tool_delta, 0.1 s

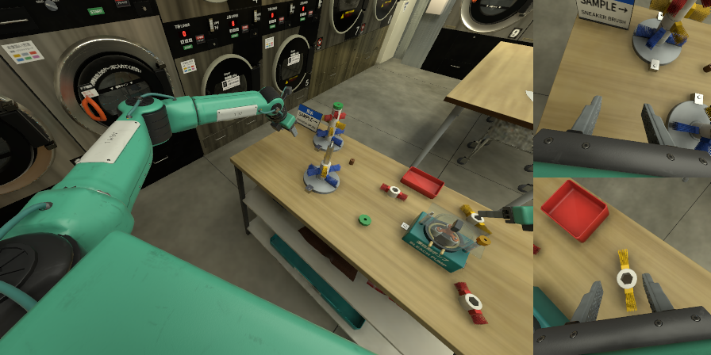R 730 567 343, -2 84 55, 100 1 3, 57. L 91 508 713, 39 83 39, 72 0 -70, 58. Base. Camera 651, 0 75 66, 100 0 0

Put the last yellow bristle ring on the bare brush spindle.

R497501504 L500500500 B500500500
